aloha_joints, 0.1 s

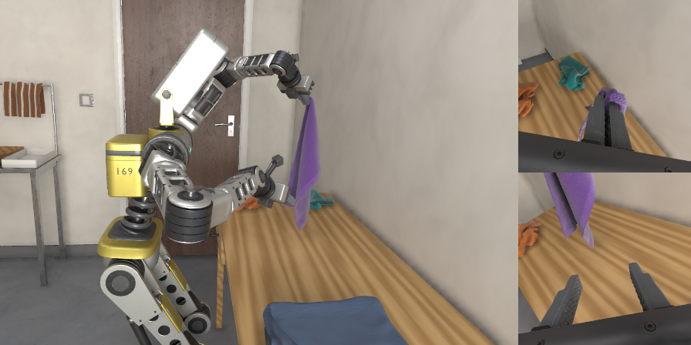R joints 65 76 -70 142 -118 32 -156, 389 -113 1007, 55 69 -47, 79 -62 0, 60. L joints 145 13 -113 80 88 -104 95, 506 158 1285, 56 59 -57, 73 -69 0, 3. Torso joints 377. Base. Camera 167 -1209 1363, 13 96 -24, 99 -12 5
[2.524, 0.224, -1.974, 1.396, 1.532, -1.822, 1.655, 0.03, 1.137, 1.335, -1.223, 2.475, -2.056, 0.565, -2.726, 0.54, 0.377, 0.000, 0.000, 0.000]

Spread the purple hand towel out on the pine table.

[2.525, 0.224, -1.974, 1.395, 1.532, -1.823, 1.656, 0.01, 1.137, 1.335, -1.223, 2.476, -2.057, 0.565, -2.726, 0.54, 0.377, 0.000, 0.000, 0.000]
